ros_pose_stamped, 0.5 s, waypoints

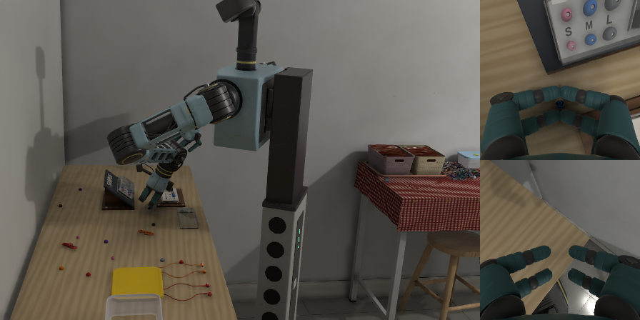R 412 -392 83, 39 -17 -91, -42 -91 0, 21, tips 19 -19 109, 19 18 109, -19 18 109, -19 -18 109. L 362 60 11, 42 7 -91, 15 -99 0, 0, tips 19 6 109, 19 -7 108, -19 -7 108, -19 7 108. Base. Camera -456 1812 765, 26 -92 -29, -96 -29 6
right_pose: {position: {x: 0.4118, y: -0.3919, z: 0.0833}, orientation: {x: 0.953, y: -0.210, z: 0.213, w: 0.045}}
right_gripper: {position: 0.0210}
right_thumb: {thumb_x: 0.0186, thumb_y: -0.0187, thumb_z: 0.1093}
right_index: {index_x: 0.0186, index_y: 0.0185, index_z: 0.1092}
right_middle: {middle_x: -0.0186, middle_y: 0.0185, middle_z: 0.1090}
right_ring: {ring_x: -0.0186, ring_y: -0.0185, ring_z: 0.1092}
left_pose: {position: {x: 0.3623, y: 0.0602, z: 0.0111}, orientation: {x: -0.973, y: -0.073, z: -0.217, w: 0.019}}
left_gripper: {position: 0.0000}
left_thumb: {thumb_x: 0.0186, thumb_y: 0.0064, thumb_z: 0.1085}
left_index: {index_x: 0.0186, index_y: -0.0069, index_z: 0.1081}
left_middle: {middle_x: -0.0186, middle_y: -0.0070, middle_z: 0.1080}
left_ring: {ring_x: -0.0186, ring_y: 0.0067, ring_z: 0.1084}
base: {forward: 0.0000, left: 0.0000, turn_left: 0.000}

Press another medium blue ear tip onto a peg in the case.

right_pose: {position: {x: 0.4118, y: -0.3912, z: 0.0837}, orientation: {x: 0.955, y: -0.205, z: 0.209, w: 0.044}}
right_thumb: {thumb_x: 0.0186, thumb_y: -0.0188, thumb_z: 0.1092}
right_index: {index_x: 0.0186, index_y: 0.0185, index_z: 0.1091}
right_middle: {middle_x: -0.0186, middle_y: 0.0181, middle_z: 0.1087}
right_ring: {ring_x: -0.0186, ring_y: -0.0190, ring_z: 0.1092}
left_pose: {position: {x: 0.3735, y: 0.0625, z: 0.0111}, orientation: {x: -0.973, y: -0.072, z: -0.217, w: 0.018}}
left_thumb: {thumb_x: 0.0186, thumb_y: 0.0062, thumb_z: 0.1080}
left_index: {index_x: 0.0186, index_y: -0.0066, index_z: 0.1075}
left_middle: {middle_x: -0.0186, middle_y: -0.0059, middle_z: 0.1075}
left_ring: {ring_x: -0.0186, ring_y: 0.0060, ring_z: 0.1076}
